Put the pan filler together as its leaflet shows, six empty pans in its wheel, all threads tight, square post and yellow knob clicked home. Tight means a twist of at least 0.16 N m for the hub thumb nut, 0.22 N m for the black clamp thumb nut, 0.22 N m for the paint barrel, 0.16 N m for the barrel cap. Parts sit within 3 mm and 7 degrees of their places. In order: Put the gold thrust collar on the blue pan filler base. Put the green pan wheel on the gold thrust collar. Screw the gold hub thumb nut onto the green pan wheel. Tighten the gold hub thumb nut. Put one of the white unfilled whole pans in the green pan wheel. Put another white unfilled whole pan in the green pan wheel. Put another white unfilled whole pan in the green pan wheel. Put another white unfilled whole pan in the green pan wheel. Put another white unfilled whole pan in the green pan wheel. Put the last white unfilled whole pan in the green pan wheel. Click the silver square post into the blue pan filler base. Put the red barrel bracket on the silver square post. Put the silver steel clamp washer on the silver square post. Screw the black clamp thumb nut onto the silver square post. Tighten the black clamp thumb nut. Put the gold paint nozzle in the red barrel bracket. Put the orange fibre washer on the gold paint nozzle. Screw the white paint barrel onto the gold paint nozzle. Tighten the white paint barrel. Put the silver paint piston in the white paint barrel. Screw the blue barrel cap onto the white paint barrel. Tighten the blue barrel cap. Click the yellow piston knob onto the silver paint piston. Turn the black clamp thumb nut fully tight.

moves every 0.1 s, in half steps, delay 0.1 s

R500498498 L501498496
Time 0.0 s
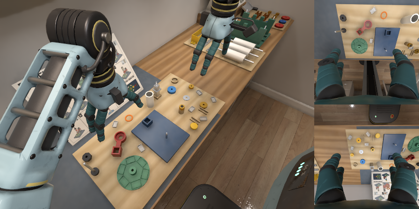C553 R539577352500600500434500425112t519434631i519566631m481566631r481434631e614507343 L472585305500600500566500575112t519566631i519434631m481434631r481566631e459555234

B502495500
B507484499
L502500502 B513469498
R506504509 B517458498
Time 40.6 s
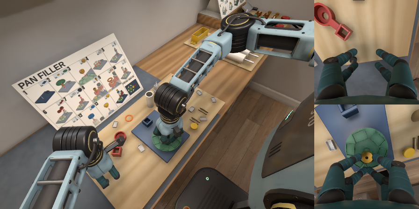C553 R507634314501600501593499537019t518483630i519518630m481506631r481496631e561565366 L456632283500600500561500421040t518528631i519472631m481471631r481528631e466561209

R481500502500640500500
R482500506500640502500
R485500511500640502500e499510496
R488500516500640500500
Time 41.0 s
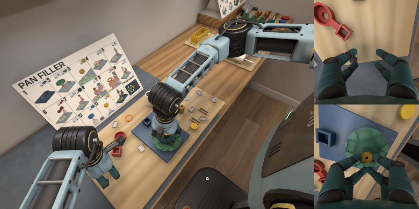C553 R503634314501600500589499455019t518483630i519518630m481506631r481496631e560568364 L456632283500600500561500421040t518528631i519472631m481471631r481528631e466561209

R492500519500640500500
R496500520500640500500
R500500520500640500500
R504500521500640500500
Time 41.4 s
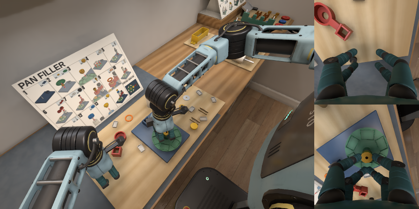C553 R501634317500600499525499403019t518483630i519518630m481506631r481496631e560570365 L456632283500600500561500421040t518528631i519472631m481471631r481528631e466561209

R508500520500632500500
R509500514500594500500
hold
R506500501500516500500
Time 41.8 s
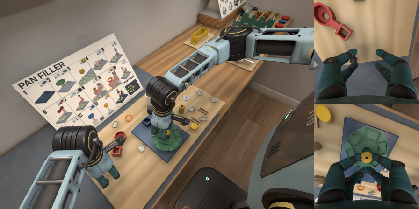C553 R501634320500600499456499410019t518483630i519518630m481506631r481496631e563573366 L456632283500600500561500421040t518528631i519472631m481471631r481528631e466561209

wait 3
Rt500511496i499481492m500481489r500519489
R504498499t500504499i500493498m500493497r500507497
Rt500499500i500501500m500501500r500499500
R504498499500490500500t500497500i500503500m500503500r500497500
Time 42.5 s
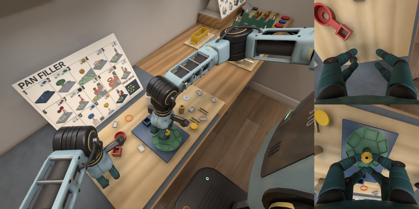C553 R502634320500600499453499412021t518482630i519519630m481507631r481495631e563573366 L456632283500600500561500421040t518528631i519472631m481471631r481528631e466561209

R502496492500450500500t500495500i500505500m500505500r500495500
R497494485502404500500t500488500i500512500m500518500r500480500
R498496481502372500500t500492500i500511500r500481500
R502498480500360500500t500498500i500504500
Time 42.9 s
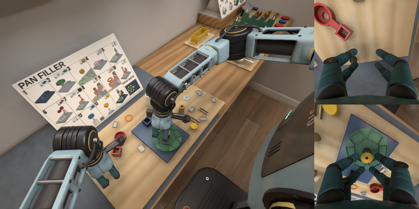C553 R501634318500600500486500401038t518473631i519527631m481517632r481484632e562572365 L456632283500600500561500421040t518528631i519472631m481471631r481528631e466561209

R508498479500358500500i500497500
R512498480500356502500
R518498483500356502500
R521498488500356500500
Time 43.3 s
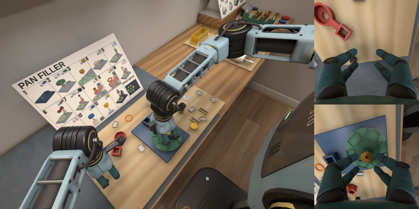C553 R502634315500600500566500425037t518474631i519527631m481526631r481474631e560569364 L456632283500600500561500421040t518528631i519472631m481471631r481528631e466561209

R522498492500356500500
R521498496500356500500
R524500501500356500500
R523500505500356500500
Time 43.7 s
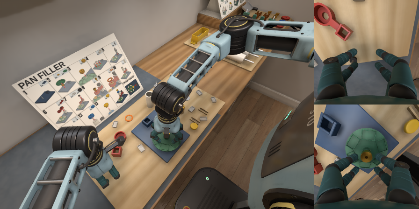C553 R505634314500600500600500503037t518474631i519527631m481526631r481474631e560566365 L456632283500600500561500421040t518528631i519472631m481471631r481528631e466561209

R523500509500356500500
R519498514500356500500
R515498515500356500500
R512500519500356500500
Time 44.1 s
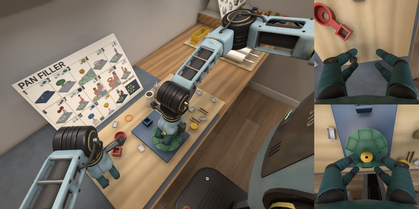C553 R509634315500600500562500579037t518474631i519527631m481526631r481474631e562563368 L456632283500600500561500421040t518528631i519472631m481471631r481528631e466561209

R508498520500356500500
R504498521500358500500
R497498522500358500500
R494500521500356500500
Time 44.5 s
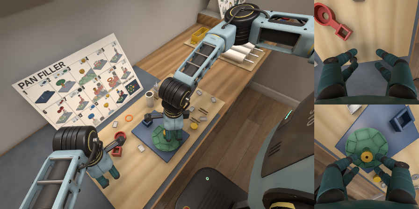C553 R510634319500600500480500598036t518474631i519527631m481526631r481474631e563560370 L456632283500600500561500421040t518528631i519472631m481471631r481528631e466561209

R490500518500356500500
R487500514500356500500t500504501i500496501m500494500r500506500
R484498509500356500500
R484498507500364500500t500504500i500495500
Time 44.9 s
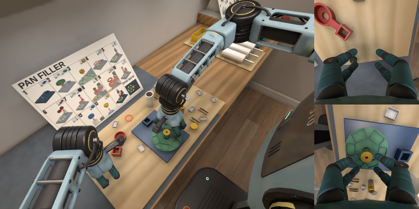C553 R507634322500600500412500548033t518476631i519525631m481524631r481476631e563558370 L456632283500600500561500421040t518528631i519472631m481471631r481528631e466561209

R489500504500404500500t500506500i500494500m500494500r500506500
R496502501500450500500t500506500i500494500m500494500r500506500
Rt500505500i500495500m500494500r500506500
R502500500t500500499i500499500m500494500r500506500
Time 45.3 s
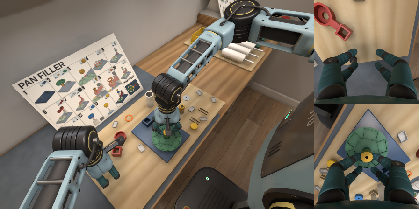C553 R505634322500600500400500497023t518481631i519520631m481518631r481482631e562558369 L456632283500600500561500421040t518528631i519472631m481471631r481528631e466561209

Rm500494500r500506500
Rt500499500m500494500r500506500
Rm500494500r500506500
Rm500494500r500506500
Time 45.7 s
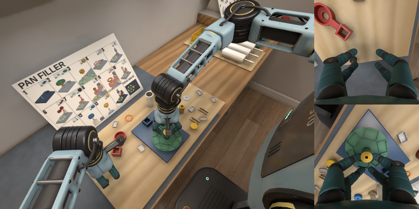C553 R505634322500600500400500496024t518480631i519520632m481510631r481490631e562558369 L456632283500600500561500421040t518528631i519472631m481471631r481528631e466561209

Ri500498499m500497499
Rt500507497i500488496m500491495r500509495
Rt500514495i500479492m500483490r500517490
Rt500518492i500473487m500477485r500523485
Rt500516493m500478486r500522486
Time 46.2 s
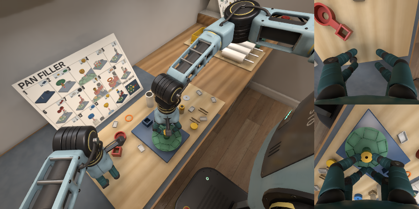C553 R505634322500600500400500496020t518482631i519518631m481506630r481494630e562558369 L456632283500600500561500421040t518528631i519472631m481471631r481528631e466561209

R504498499500508502500t500516494m500478487
R511500498500548500500i500474488
R517500497500594500500
R522500494500628500500
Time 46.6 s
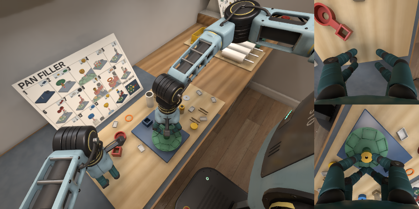C553 R506634322500600500401500511019t518482630i519518631m481505630r481495630e562558369 L456632283500600500561500421040t518528631i519472631m481471631r481528631e466561209

R522500490500640500500
R519500486500644500500e502508500
R516500483500644500500e498506498
R510500480500644500500
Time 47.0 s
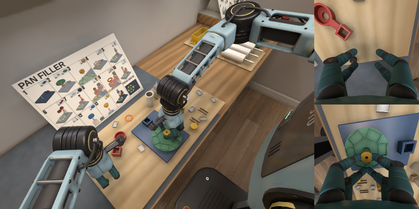C553 R509634320500600500442500581019t518482630i519518631m481505630r481495630e564559370 L456632283500600500561500421040t518528631i519472631m481471631r481528631e466561209

R506500479500644500500
R503500478500644500500
R498500479500644500500
R494500480500644500500
